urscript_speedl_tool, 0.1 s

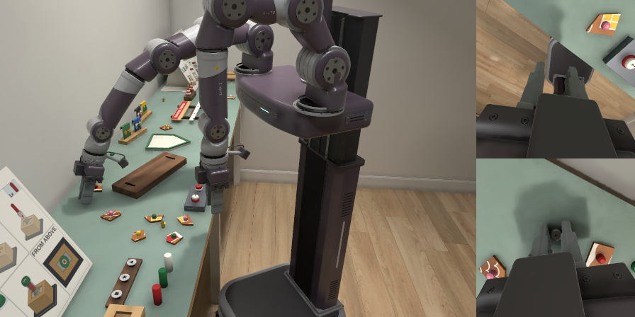R -455 662 1012, -29 94 -18, -51 0 86, 19. L -56 589 874, -1 100 0, -36 0 93, 32. Base. Camera 678, 0 46 89, 100 -1 0

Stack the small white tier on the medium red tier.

speedl(in_tool([0.000, 0.000, 0.000, 0.00, 0.00, 0.00]), a=5) # right
rq_move(255) # right
speedl(in_tool([0.000, 0.000, 0.000, 0.00, 0.00, 0.00]), a=5) # left
rq_move(170) # left
set_base([0.000, 0.000, 0.00])
